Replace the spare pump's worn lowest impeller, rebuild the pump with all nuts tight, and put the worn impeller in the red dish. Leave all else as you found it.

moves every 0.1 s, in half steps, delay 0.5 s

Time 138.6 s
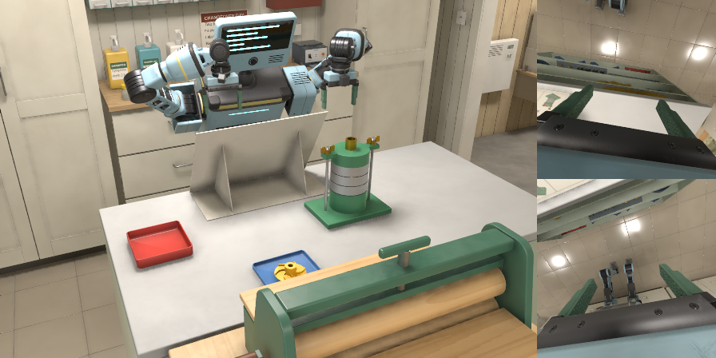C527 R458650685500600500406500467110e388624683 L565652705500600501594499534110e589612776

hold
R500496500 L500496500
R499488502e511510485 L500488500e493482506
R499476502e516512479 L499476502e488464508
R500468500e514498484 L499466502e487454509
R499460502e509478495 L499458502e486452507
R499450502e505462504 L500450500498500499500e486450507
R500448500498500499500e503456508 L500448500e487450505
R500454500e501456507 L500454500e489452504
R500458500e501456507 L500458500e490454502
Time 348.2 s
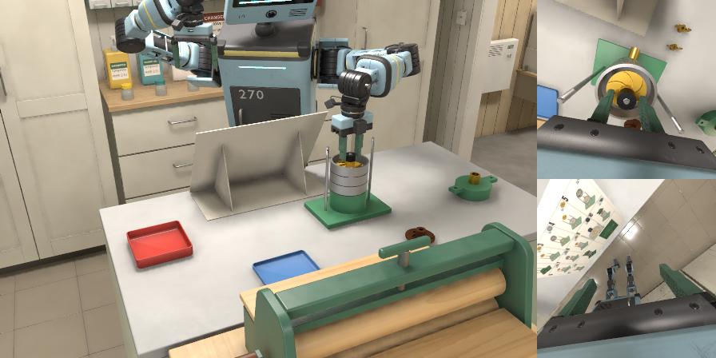C527 R443599645500600500402500518110e386580681 L559651587500600500587500549042e606596649

L500500500500586500500
L500500500498604499500
L500500500498608499500e504506501
L498500499498608499500
L498500499498610499500
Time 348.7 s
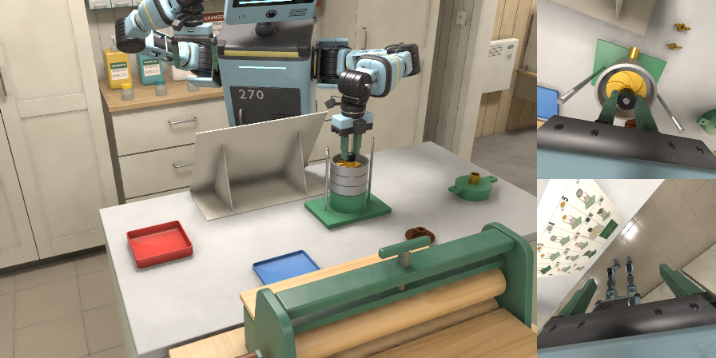C527 R443599645499600500402499518110e386580681 L559651587500600500589500546029e606597649

L498500499498610499500e502506501
L498500499498610499500
L498500499498610499500e503502503
L498500499496612501500
L498500499496612501500
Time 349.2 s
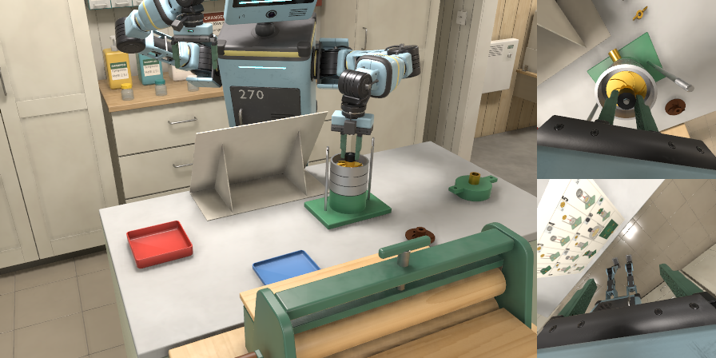C527 R443599645499600500402499518110e386580681 L559652587500600500591500458029e606598649

L499500502498614499500e502502501
L500500500498614499500
L500500500498612499500
L501500498498610499500
L500500500498612499500e500500500
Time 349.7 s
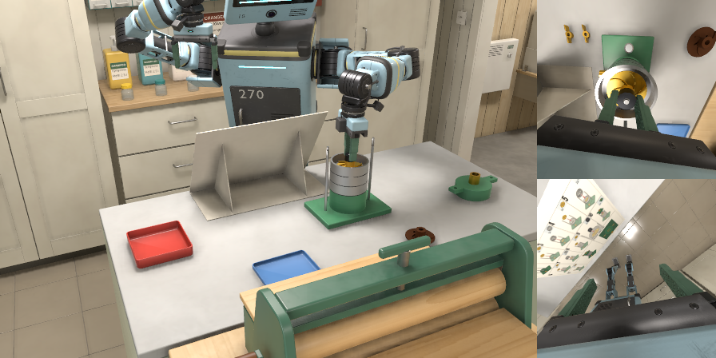C527 R443599645499600500402499518110e386580681 L559652587500600500513500401030e606599648

L500500500496612501500
L500500500497612501500
L500500500497610501500e504506501
L500500500498604499500
L498500499499568502500
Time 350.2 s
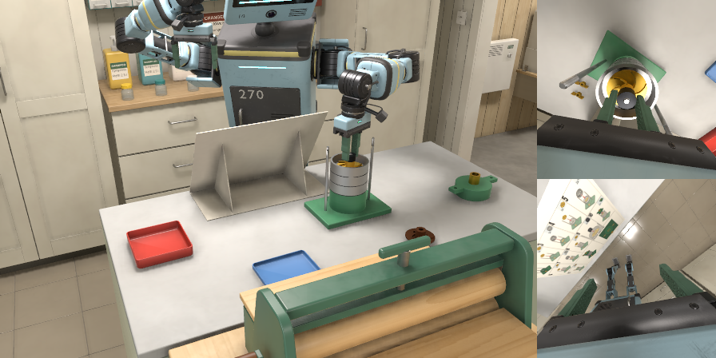C527 R443599645500600500402500518110e386580681 L559652587500600501421501438032e606602648

L498500499499526502500
hold
hold
L498500499500500500512
hold
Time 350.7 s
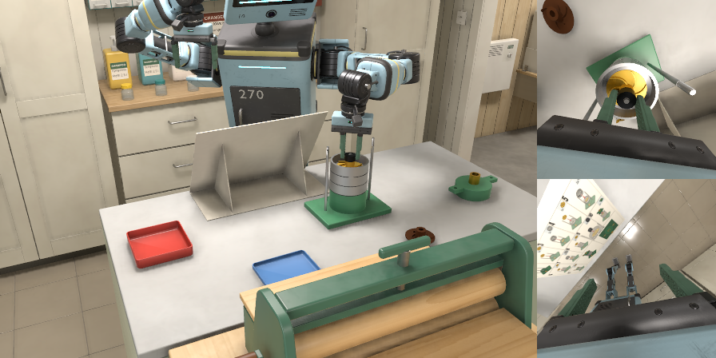C527 R443599645499600500402499518110e386580681 L559652588501600500406501533031e607602648

hold
hold
L502500501500476500500
L502500501501434503500e500494500
L500500500501406503500
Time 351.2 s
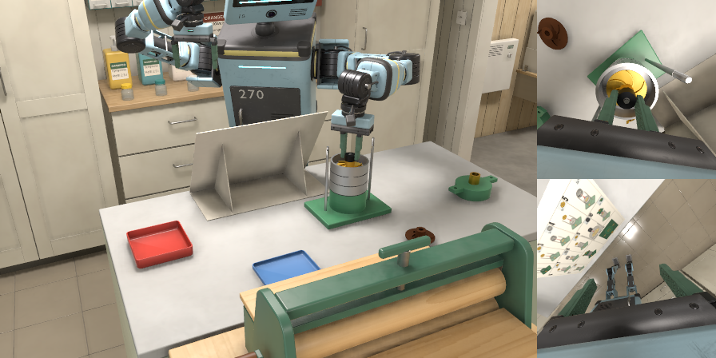C527 R443599645499600500402499518110e386580681 L559652587500600500410500544031e607603648

L500500500500396500500
L500500500500396500500e501494503
L500500500502396501500
L500498500502396501500
L500502500502396501500e499492502
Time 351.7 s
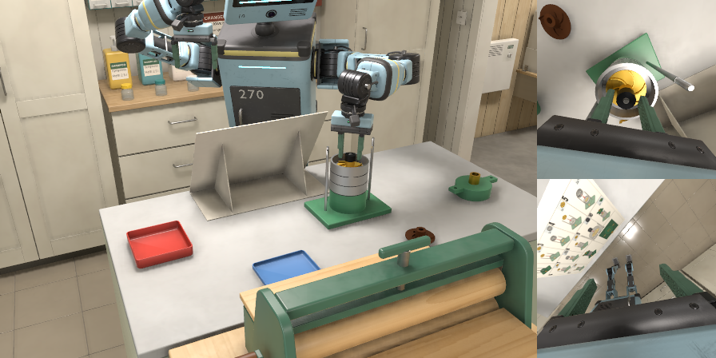C527 R443599645500600500402499518110e386580681 L559652587500600500403500523042e607602648

L500500500500396500500
L500498500500398500500
L500500500502396501500e499492502
L500500500502396501500
L500500500500420500500
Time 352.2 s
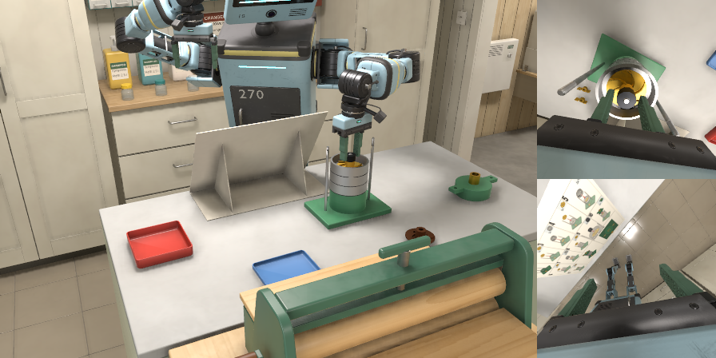C527 R443599645500600500402499518110e386580681 L559652587500600500427500432042e607601648

L500500500500462500500
hold
hold
L500500500500500500460
L500500500500500500460
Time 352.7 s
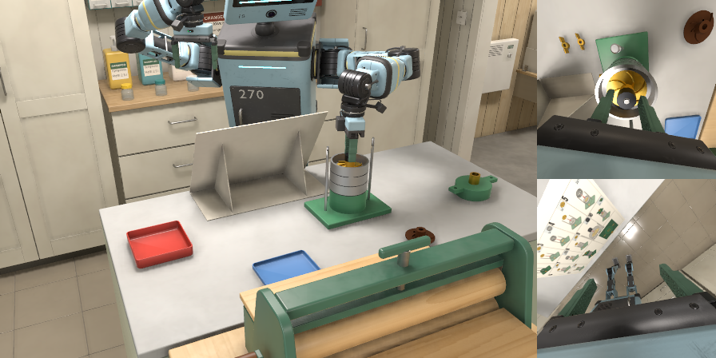C527 R443599645499600500402499518110e386580681 L559652587500600500516500401042e607599648

L500500500500500500460
hold
L500500500500522500500
L500500500500562500500
L500500500500590500500e503502503
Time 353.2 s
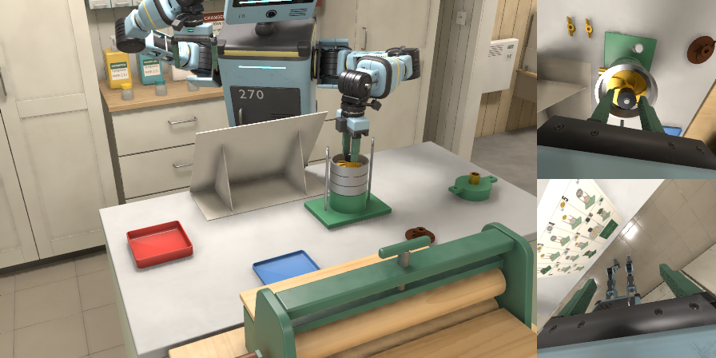C527 R443599645500600500402500518110e386580681 L559651587500600500532500405039e607599648

L500500500500500500500
hold
hold
hold
hold
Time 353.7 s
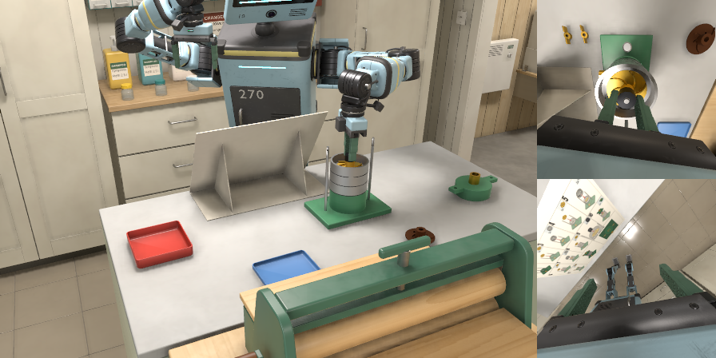C527 R443599645500600500402499518110e386580681 L559651587500600500512500401030e607600648

L500500500500504500500
L502500501498514499500
L502500501498526499500
L502500501498522499500
L500500500
L500500500500506500500
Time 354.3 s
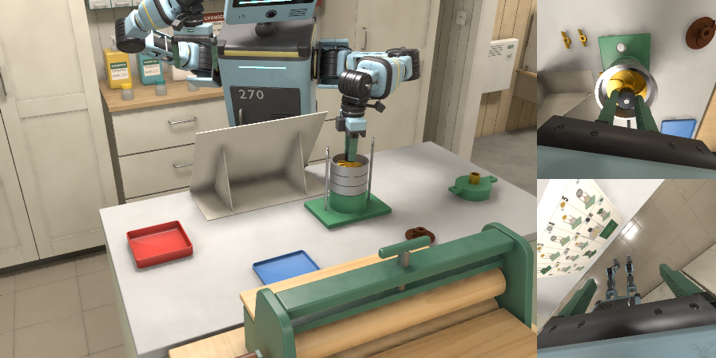C527 R443599645500600500402500518110e386580681 L559652587500600500513500401029e607600648

hold
hold
L500500500500504500515
hold
hold
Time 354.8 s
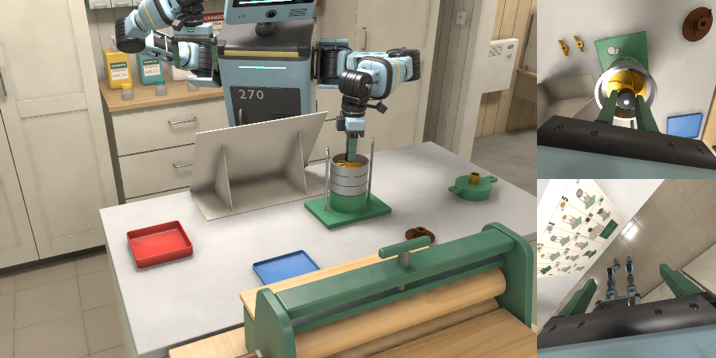C527 R443599645500600500402499518110e386580681 L559652587500600500502500400030e607600648

hold
L500496500500498500500
L502474501500494500500
L506446502500488500505
L524428505500474500500
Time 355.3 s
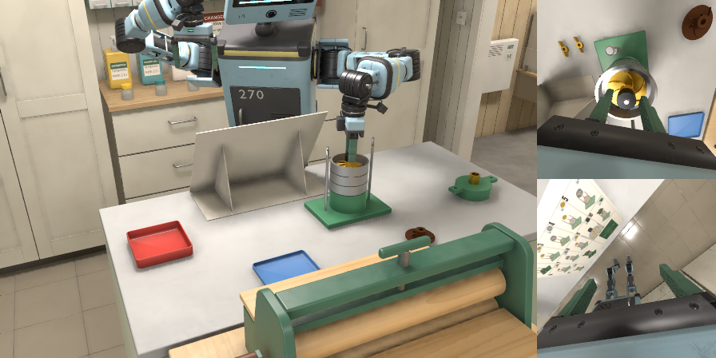C527 R443599645500600500402499518110e386580681 L559652587500600500500500400045e607600648

L545428512500460500500
L572446518500454500500e537478535
L592470522500452500500
L602492523502452501500
L604508524502452501500
L602518523501452498500
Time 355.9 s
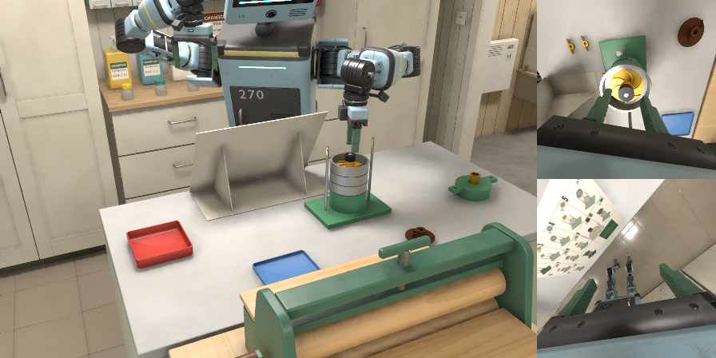C527 R443599645500600500402500518110e386580681 L562642588500600500511500401050e607597650

L599524525501454498500
L599528525500454500500e544520547
L599532525500452500500e540522548
L597534524500452500500e534522544
L597538524502452501500
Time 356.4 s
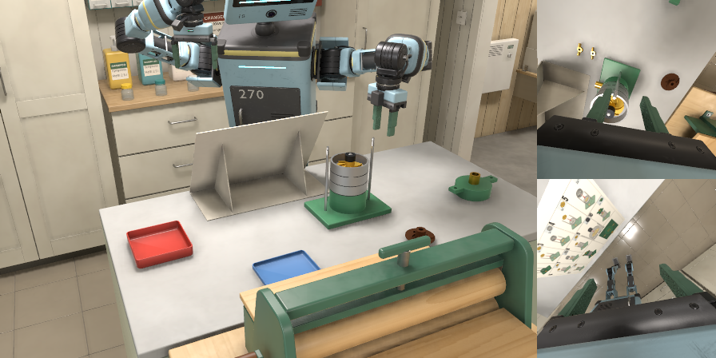C527 R443599645500600500402500518110e386580681 L586635594500600500553500415050e620597661

L596536521500452500500
L595542523500452500500
L595544523501452498500
L593546523501452498500
L590548522500452500500
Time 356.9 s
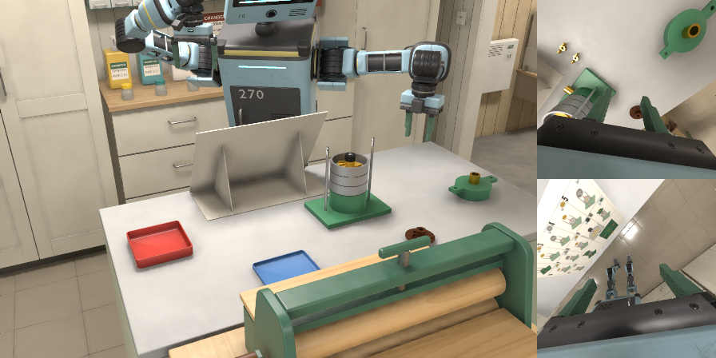C527 R443599645500600500402500518110e386580681 L612643600500600500585500447050e631603674

L588552521500452500500
L584560520500452500500
L578566520500454500500
L556568515500460500500
L533560508499468497500
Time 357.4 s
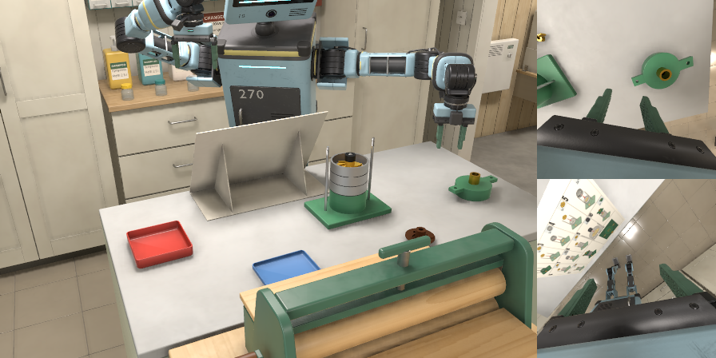C527 R443599645500600500402500518110e386580681 L638654607500600500600500490050e637609683

L514536502499480497500
hold
L500500500
L500500500
L501502498
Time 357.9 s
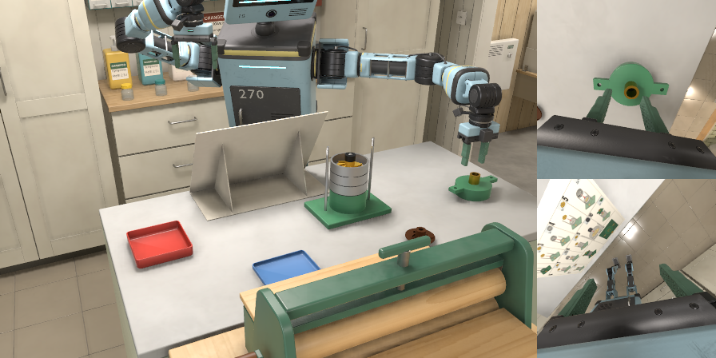C527 R443599645500600500402500518110e386580681 L659671612499600501594500533050e638614686

L503510497
L504518493
L502526494
L501532498
L502530501
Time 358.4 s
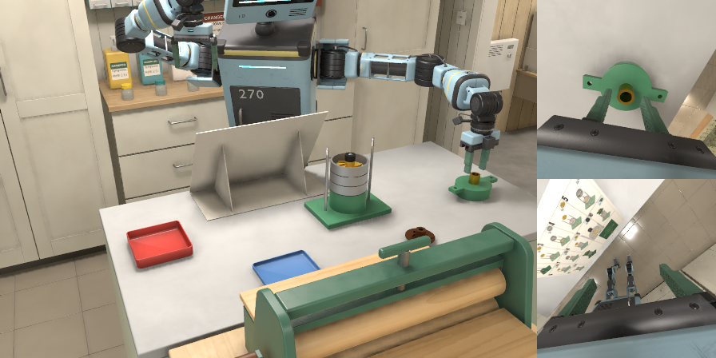C527 R443599645500600500402500518110e386580681 L661675612501600500591500541050e638614686

L500522500
L500512500
L500506500
hold
hold
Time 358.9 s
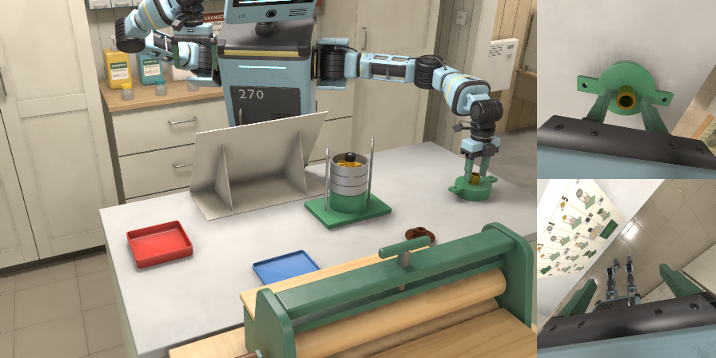C527 R443599645500600500402499518110e386580681 L662682611500600500591499541050e638615684

L500500500500500500460
L500500500500500500460
L500500500500500500460
L500500500500500500468
hold
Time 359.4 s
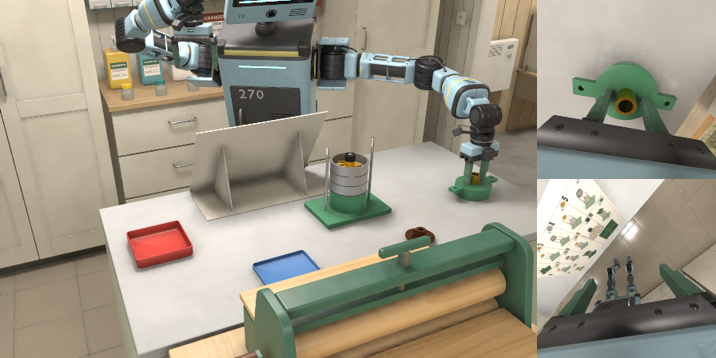C527 R443599645500600500402499518110e386580681 L662684611500600500591500541050e637616684

hold
L500476500
L500450500
L499414497
L497388501
L497380501
L496384499
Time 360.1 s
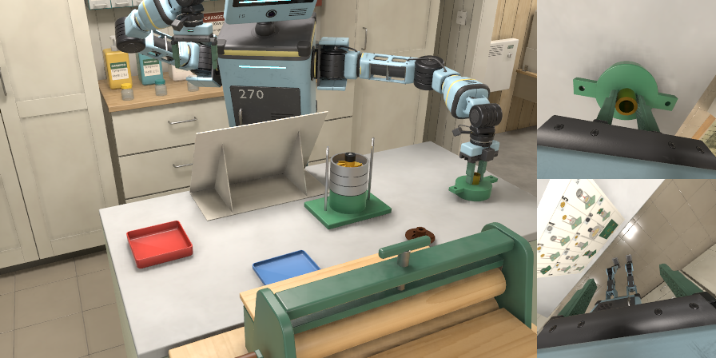C527 R443599645499600500402499518110e386580681 L661684611500600500591499541032e637616684

L492386498
L485388495499502502500
L461396490
L438410485e490472484
L414432480e492478485
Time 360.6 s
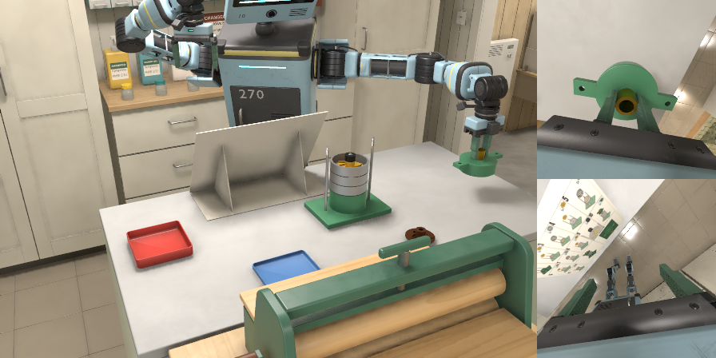C527 R443599645499600500402499518110e386580681 L662660612501600500591499541032e638613685

L403454476e490484484
L395466474500502500500e488488479
L394466476e486484477
L394470477e482482471
L394470476e479480466
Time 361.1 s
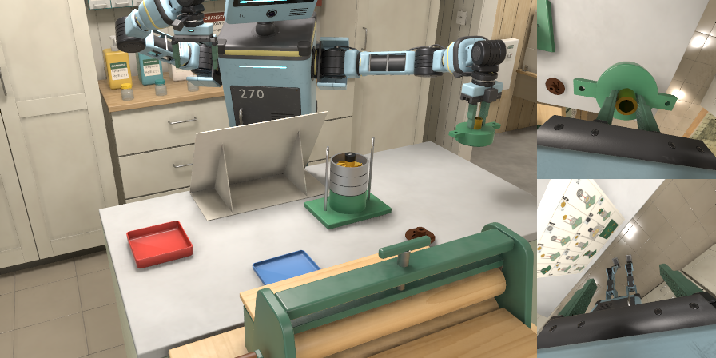C527 R443599645499600500402499518110e386579681 L653635609500600500591500541032e635606680

L393470475e474480463
L394468476500502500500e471478459
L394468476e465476458
L396468476e461476456
L396470476e457476457
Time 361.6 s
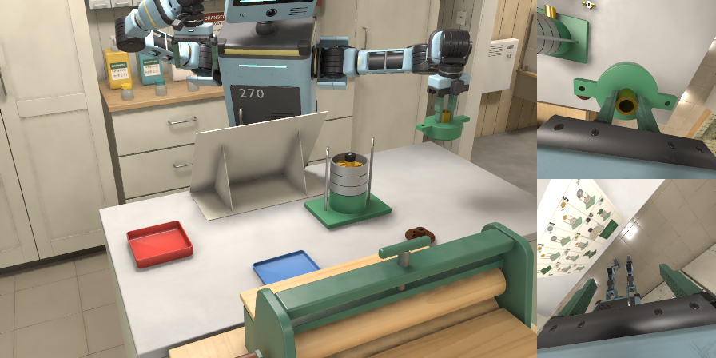C527 R443599645499600500402499518110e386579681 L625628603501600500592499540032e632602675

L396470476499502502500e451474455
L396470476e446470458
Re499498504 L396472478e442460463
Re501504498 L400480479e441464467
L406496479e440478465
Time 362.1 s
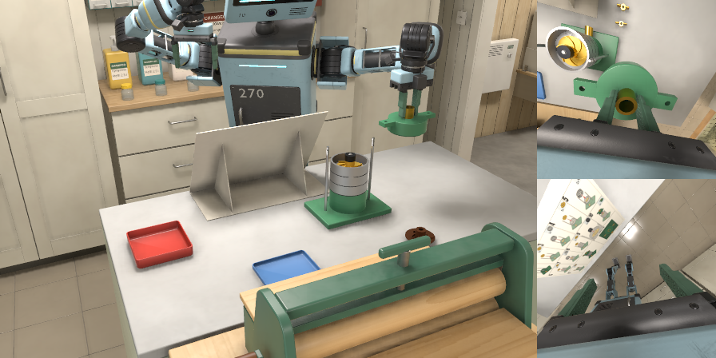C527 R443599645499600500402499518110e386579681 L597622596501600500592499540032e623597664

L424524483e460500473
L449556488e483520480
L476566495e502528492
L494564500e509526497
L501536503e510518501
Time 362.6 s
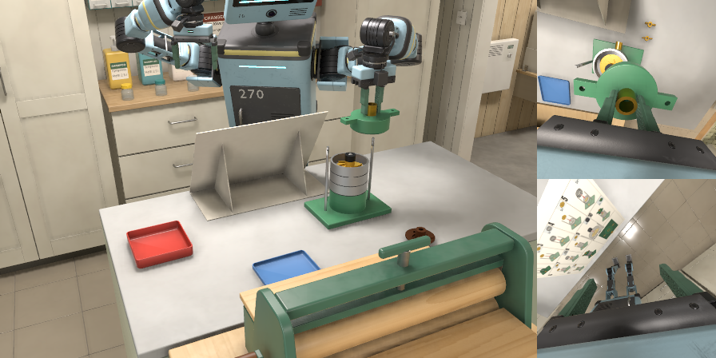C527 R443599645500600500402499518110e386579681 L569618589500600500592500539032e608589653

Le504506501
hold
hold
hold
hold
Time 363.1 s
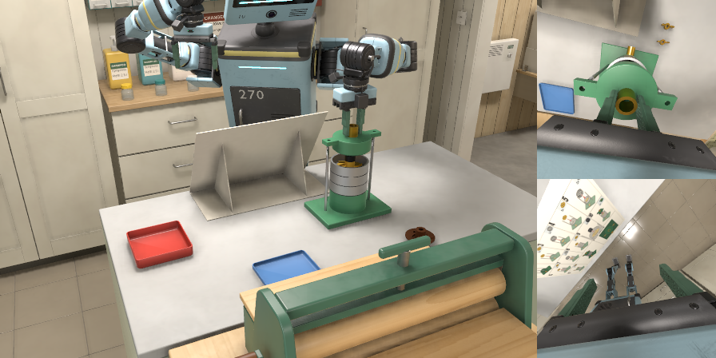C527 R443599645499600500402499518110e386580681 L560634587500600500592500539032e604593648

L499492502
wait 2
L499492504500502500500
L497496503500504500500
L497500503
L499502504
L499506502
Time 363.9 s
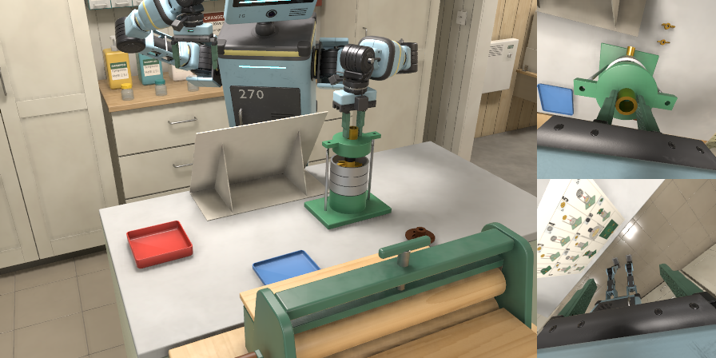C527 R443599645499600500402499518110e386580681 L560634587500600500592500539032e604594648

L500510500
L503504499
L500502500
L498502499
L498504499
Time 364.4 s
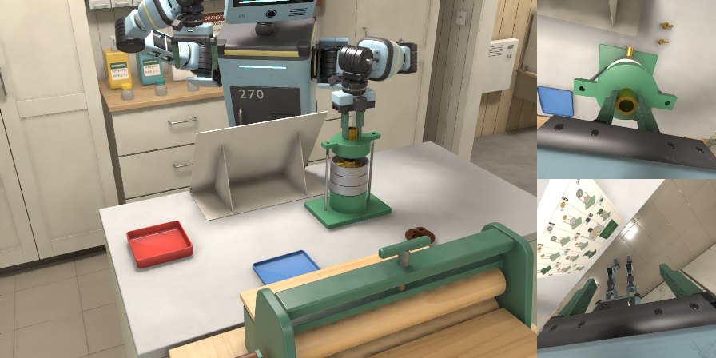C527 R443599645500600500402499518110e386580681 L559635587501600501593499537032e604595648

L500504500
L502504501
L500502500e501496503
L501498498e499492502
L501496498
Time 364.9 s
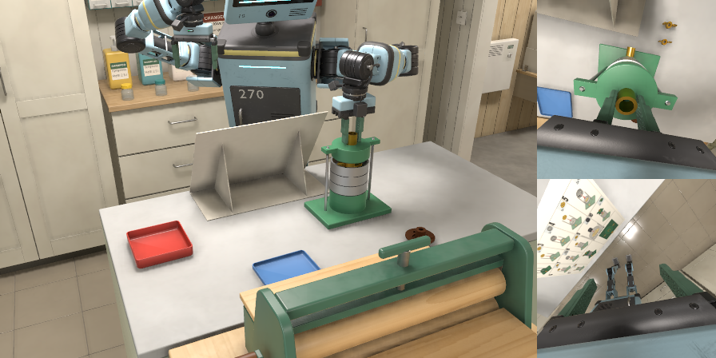C527 R443599645499600500402499518110e386580681 L559639587500600500593500537032e605596648

L503496499
L502496501
L501496503
L499496504
L497496503
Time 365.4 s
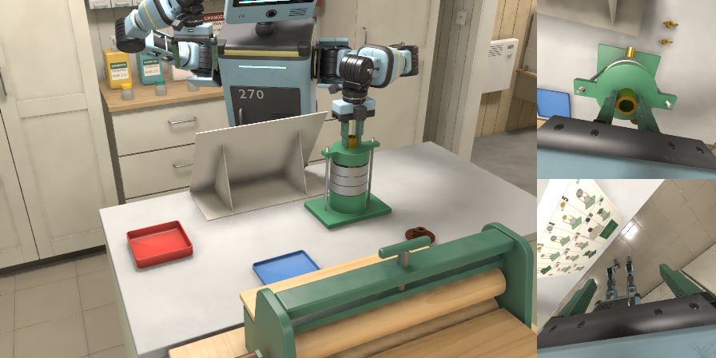C527 R443599645499600500402499518110e386580681 L559641587500600501593499537032e605597648

L496496501
L496498499
L499496497
L500494500
L502496501
L502498501
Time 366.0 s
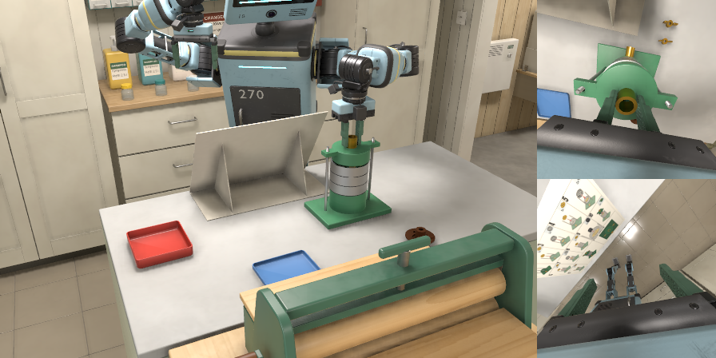C527 R443599645499600500402499518110e386580681 L560641587501600500593499537032e605597648

hold
L500496500
hold
hold
L500492500
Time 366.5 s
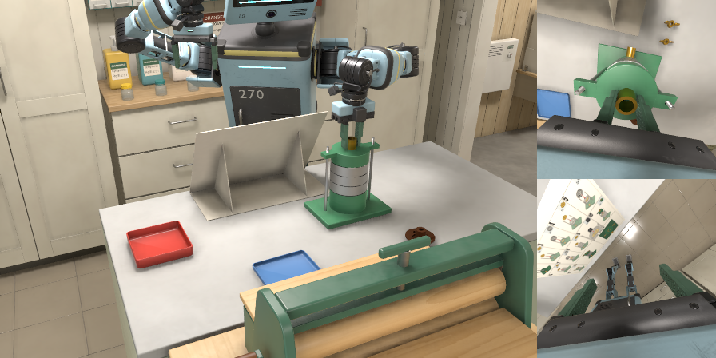C527 R443599645499600500402499518110e386580681 L559643587500600500593500537032e605597648

hold
hold
hold
L499492502500500500500
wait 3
L500500500500500500518
hold
L499502502
hold
L500500500
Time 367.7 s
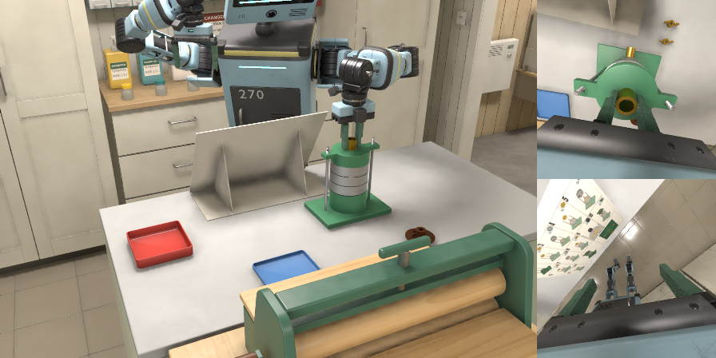C527 R443599645499600500402499518110e386580681 L559643587500600501593499537032e605597648

L500480500
L501456503498500499508
L504446514
L511452531500498500500
L520472557
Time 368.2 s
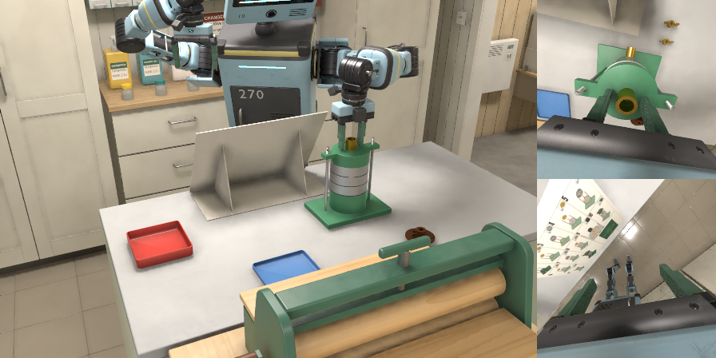C527 R443599645500600500402499518110e386580681 L559643587500600501593499537050e605597648

L527498582502496501500e563504547
L530522593502494501500e571514556
L530538591500494500500e568524559
L527556582500496500500
L522572570502496501500
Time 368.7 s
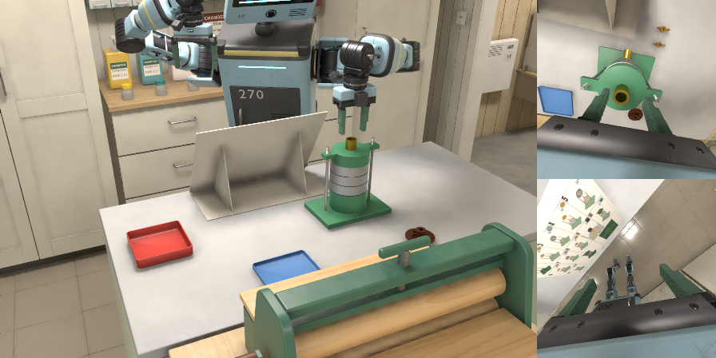C527 R443599645500600500402500518110e386580681 L561632592501600500593499538058e607594650

L518588556502496501500
L514594544502496501500
L511598533502496501500
L507602523500494500500
L505604516500494500500e509524511
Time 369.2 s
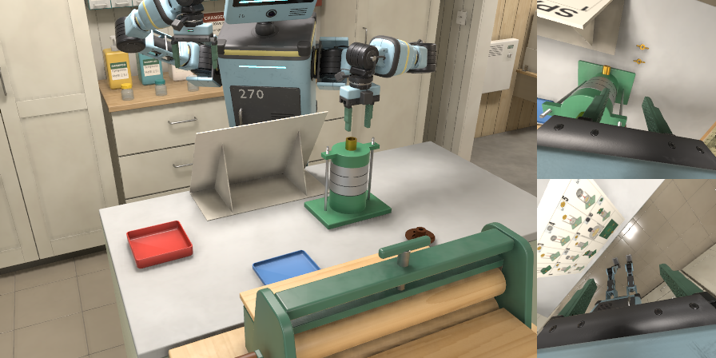C527 R443599645500600500402500518110e386580681 L568641615501600499591500542058e624599664

L503604511500496500500
L502592507500496500500
L501578504
L502546501
L500518500
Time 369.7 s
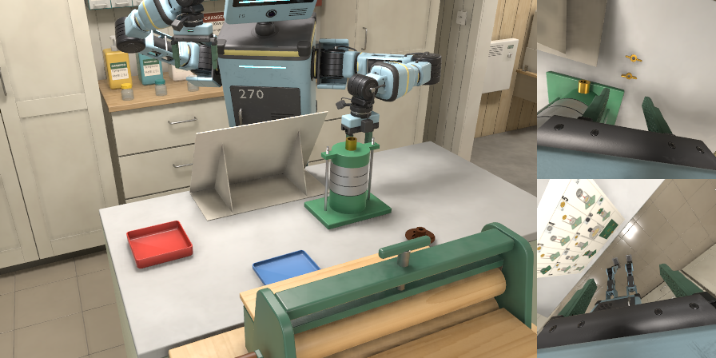C527 R443599645500600500402500518110e386580681 L571668625500600500589500546058e631610672

hold
hold
L500514500
L500528500
L501530503
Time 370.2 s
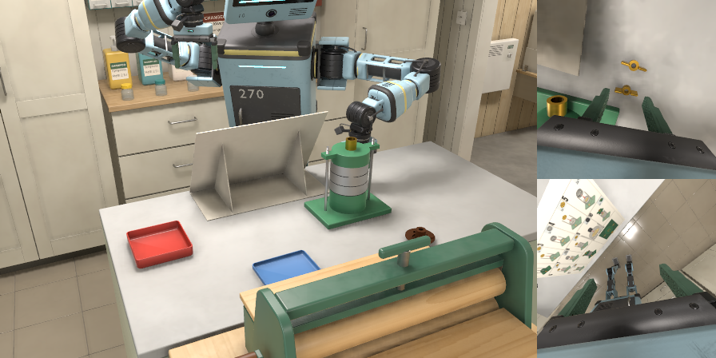C527 R443599645499600500402499518110e386580681 L572687626501600500588499548058e631615672

L499524502
L500514500
L500506500
hold
L500500500
